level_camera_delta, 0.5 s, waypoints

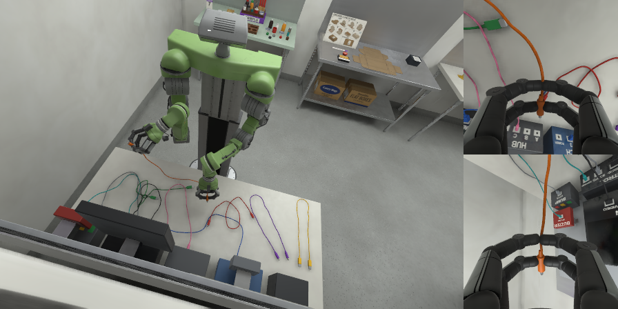R -325 791 556, -74 49 -46, 53 0 -85, 0, tips 19 -8 131, 18 5 130, -18 11 129, -18 -10 129. L 13 1028 456, 0 98 -19, 100 2 7, 0, tips 19 5 129, 18 -4 130, -18 -10 129, -18 11 129. Base. Camera 1124, 11 81 58, 99 -14 0

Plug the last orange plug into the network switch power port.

R579504428508458490500t499523479i500467467m500469473r500532472 L531389460461526500501t499479482i500531470m500531473r500468473 B500500500
